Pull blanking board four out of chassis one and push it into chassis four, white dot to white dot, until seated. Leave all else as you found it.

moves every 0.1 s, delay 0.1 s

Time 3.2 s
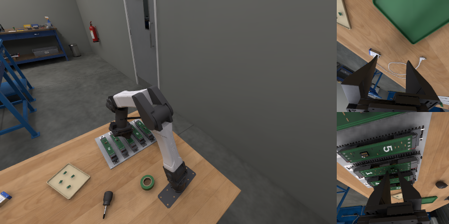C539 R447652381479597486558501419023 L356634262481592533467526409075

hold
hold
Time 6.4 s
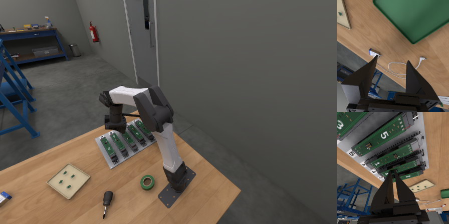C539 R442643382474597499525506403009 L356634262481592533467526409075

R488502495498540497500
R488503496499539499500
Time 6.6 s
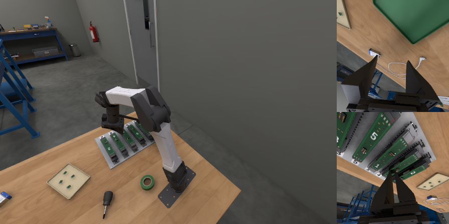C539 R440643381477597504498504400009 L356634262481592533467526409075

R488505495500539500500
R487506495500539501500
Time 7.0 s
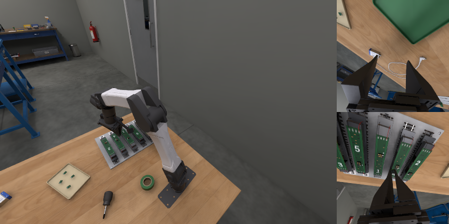C539 R436645378482597514447503415009 L356634262481592533467526409075

R489508497502529504500
R494509497501521502500
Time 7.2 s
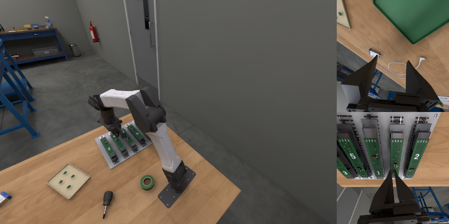C539 R433645378483597519429501430009 L356634262481592533467526409075

R497508496500513501500
R498504498500507500500
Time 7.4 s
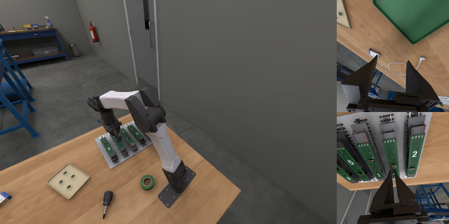C539 R433647378484596522421501439009 L356634262481592533467526409075

hold
R500503499
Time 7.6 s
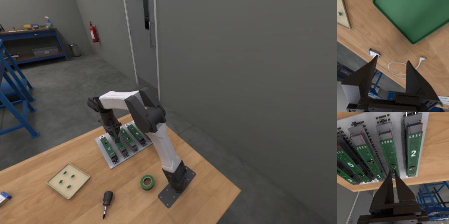C539 R432647377484596522418500442009 L356634262481592533467526409075

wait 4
R500508501499501500500
R500512503498501501500
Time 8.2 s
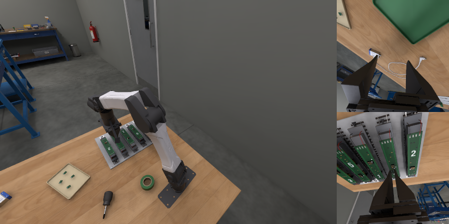C539 R432647377484596522418500442009 L356634262481592533467526409075

R499515502498501501500
R499514503
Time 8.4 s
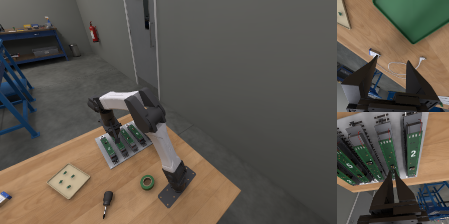C539 R432648378483596522418499443009 L356634262481592533467526409075

R500511503
hold
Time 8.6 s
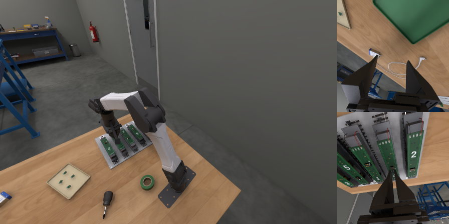C539 R431650378483596522418498443009 L356634262481592533467526409075

hold
hold
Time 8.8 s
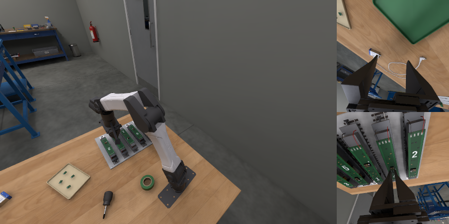C539 R431650379483596522418498443009 L356634262481592533467526409075

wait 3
R501507500
R501508501
R502508501
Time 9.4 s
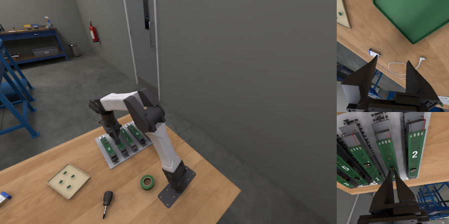C539 R431651379483596522418498443009 L356634262481592533467526409075

R502508501
R502509500
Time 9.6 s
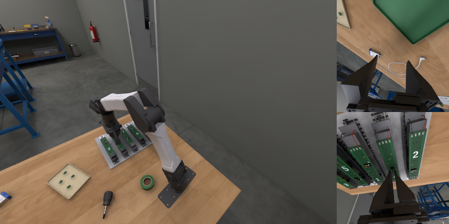C539 R432651379483596522418498443009 L356634262481592533467526409075

R502510500
hold
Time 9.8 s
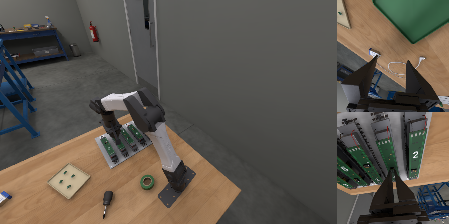C539 R431652379483596522418498443009 L356634262481592533467526409075

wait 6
R508514496497500496497
R514521492495499493504
R522531486492499488500
R530541481489499484500
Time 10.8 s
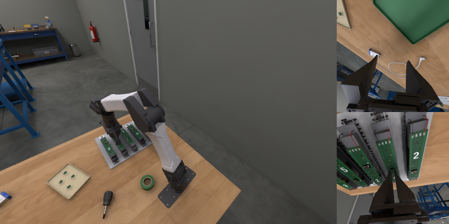C539 R432652379483596522418498443009 L356634262481592533467526409075

R537549477486500480500
R543555472484500477500
R544556472
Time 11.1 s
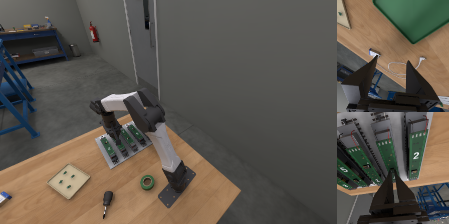C539 R432653379483596521418498443009 L356634262481592533467526409075

hold
R543555472484500477500
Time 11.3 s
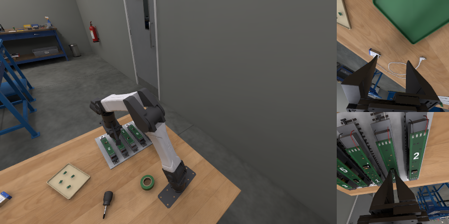C539 R432653379483596521418498443009 L356634262481592533467526409075

R541552474485500477500
R532542480488500482500
R521528488492500488500
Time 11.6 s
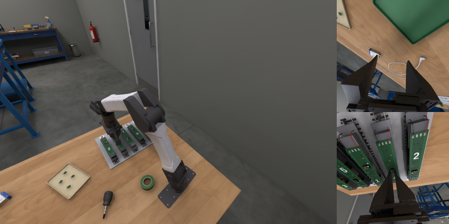C539 R431652379482596522418498443009 L356634262481592533467526409075

R511514494496500494500
R502501499499500499500
R497494503501500502500
R495488505503500504500
R494488505
R494488505
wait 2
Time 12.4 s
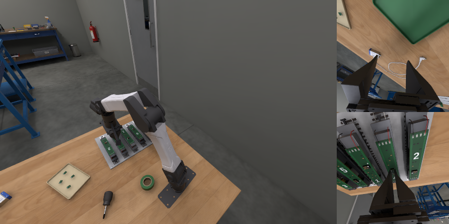C539 R431652379482596522418498443009 L356634262481592533467526409075

hold
R497494503501500502490
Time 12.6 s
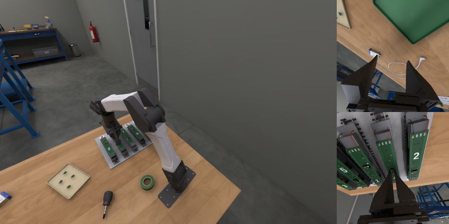C539 R431652379482596522418498443009 L356634262481592533467526409075

R500499501500500501517
R500500500500500500500
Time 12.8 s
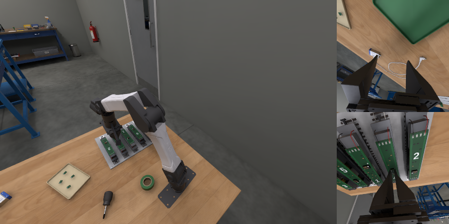C539 R431652379482596522418498443009 L356634262481592533467526409075

hold
hold
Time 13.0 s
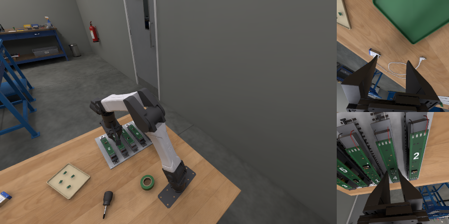C539 R431652379482596522418498443026 L356634262481592533467526409075

R501499501
R500494500
R501487499501500501512
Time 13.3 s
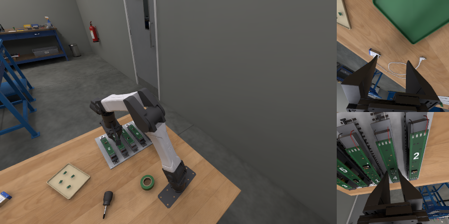C539 R431652379482596522418498443026 L356634262481592533467526409075

R504478499503500505500
R508469496506500509515
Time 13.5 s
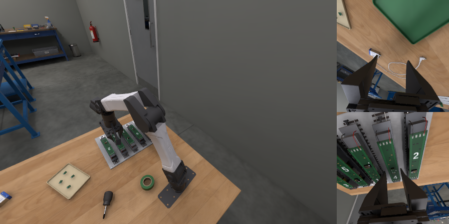C539 R432650379482596522418498443038 L356634262481592533467526409075

R511465492508500512500
R514467492509500513515
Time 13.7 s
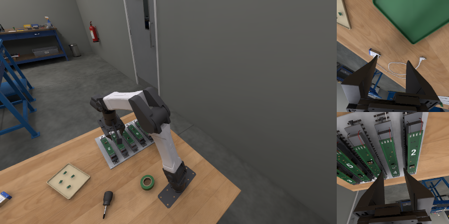C539 R433644377476593526418495442053 L356634262481592533467526409075

R514474492508500512500
R513480491507500511507
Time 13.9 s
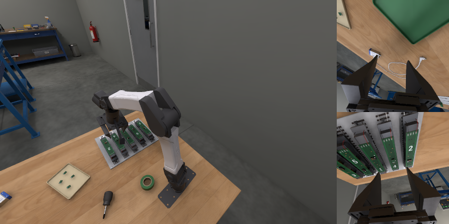C539 R436638376467589532419491442068 L356634262481592533467526409075

R511485493505500508500
R509489494504500506500
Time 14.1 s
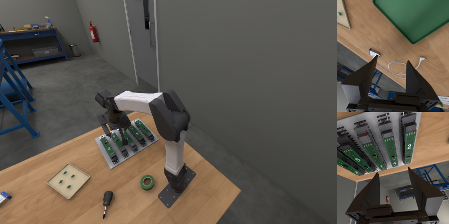C539 R438634374462585535420488442074 L356634262481592533467526409075

R504493497503500504500
hold
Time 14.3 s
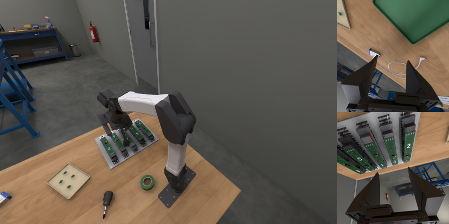C539 R440633373459584537420487441074 L356634262481592533467526409075

hold
hold
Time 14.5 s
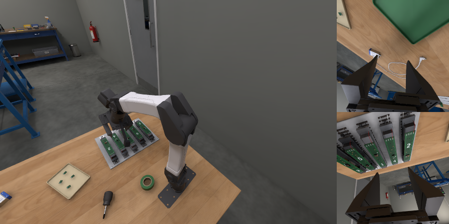C539 R440632373459583538420487441074 L356634262481592533467526409075

hold
hold
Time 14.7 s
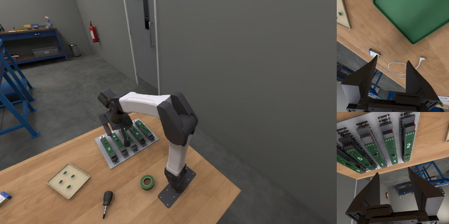C539 R440632373459583537420487441074 L356634262481592533467526409075

hold
hold
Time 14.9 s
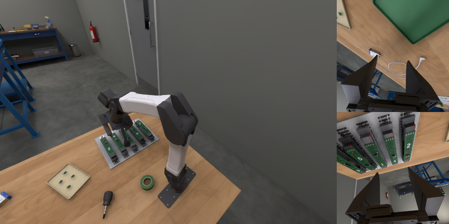C539 R440632373459583537420487441074 L356634262481592533467526409075

hold
hold
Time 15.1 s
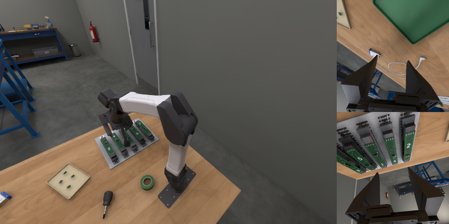C539 R440632373459583537420487441074 L356634262481592533467526409075

hold
hold
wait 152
done
